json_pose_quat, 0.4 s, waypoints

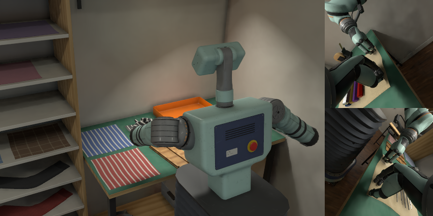R 312 -310 13, 0 0 -100, 16 99 0, 19, tips 12 18 106, 18 49 106, 4 51 105. L 315 -172 11, 0 0 -100, -15 99 0, 0, tips 13 -40 99, 17 -46 103, 4 -47 102. Base. Camera -899 811 1013, 78 -44 -44, -48 -87 2
{"right": {"position": [0.312, -0.310, 0.013], "rotation": [0.000, -0.081, -0.997, 0.002], "gripper": 0.019, "thumb": [0.012, 0.018, 0.106], "index": [0.018, 0.049, 0.106], "middle": [0.004, 0.051, 0.105]}, "left": {"position": [0.315, -0.172, 0.011], "rotation": [0.002, 0.076, -0.997, -0.002], "gripper": 0.000, "thumb": [0.013, -0.040, 0.099], "index": [0.017, -0.046, 0.103], "middle": [0.004, -0.047, 0.102]}, "base": [0.000, 0.000, 0.000]}

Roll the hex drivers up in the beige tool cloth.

{"right": {"position": [0.312, -0.312, 0.014], "rotation": [0.001, -0.081, -0.997, 0.001], "gripper": 0.005, "thumb": [0.013, 0.023, 0.105], "index": [0.018, 0.039, 0.105], "middle": [0.004, 0.042, 0.106]}, "left": {"position": [0.316, -0.169, 0.011], "thumb": [0.013, -0.035, 0.105], "index": [0.017, -0.047, 0.105], "middle": [0.004, -0.045, 0.105]}}
